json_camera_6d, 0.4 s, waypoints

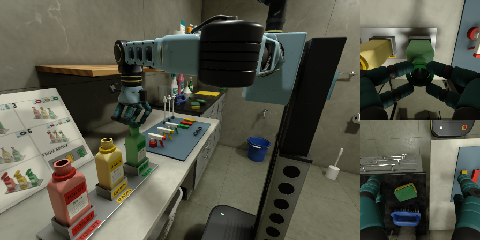R 233 -266 1127, -3 94 34, -43 29 -86, 112, tips 19 -66 131, 19 66 131, -19 66 131, -19 -66 131. L -147 22 534, -3 94 34, 40 -30 87, 16, tips 19 16 108, 19 -16 108, -19 -16 109, -19 16 109. Base. Camera 376, 4 -94 -34
{"right": {"position": [0.233, -0.266, 1.127], "rotation": [0.903, 0.173, -0.392, -0.427, 0.290, -0.856], "gripper": 0.112, "thumb": [0.019, -0.066, 0.131], "index": [0.019, 0.066, 0.131], "middle": [-0.019, 0.066, 0.131], "ring": [-0.019, -0.066, 0.131]}, "left": {"position": [-0.147, 0.022, 0.534], "rotation": [-0.917, -0.161, 0.366, 0.399, -0.297, 0.868], "gripper": 0.016, "thumb": [0.019, 0.016, 0.108], "index": [0.019, -0.016, 0.108], "middle": [-0.019, -0.016, 0.109], "ring": [-0.019, 0.016, 0.109]}, "base": [0.000, 0.000, 0.000]}

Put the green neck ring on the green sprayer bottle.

{"right": {"position": [0.233, -0.266, 1.127], "rotation": [0.903, 0.174, -0.392, -0.427, 0.290, -0.856], "gripper": 0.112, "thumb": [0.019, -0.066, 0.131], "index": [0.019, 0.066, 0.131], "middle": [-0.019, 0.066, 0.131], "ring": [-0.019, -0.066, 0.131]}, "left": {"position": [-0.148, 0.049, 0.544], "rotation": [-0.917, -0.160, 0.366, 0.399, -0.297, 0.868], "gripper": 0.001, "thumb": [0.019, 0.009, 0.104], "index": [0.019, -0.006, 0.101], "middle": [-0.019, -0.005, 0.101], "ring": [-0.019, 0.006, 0.102]}, "base": [0.000, 0.000, 0.000]}
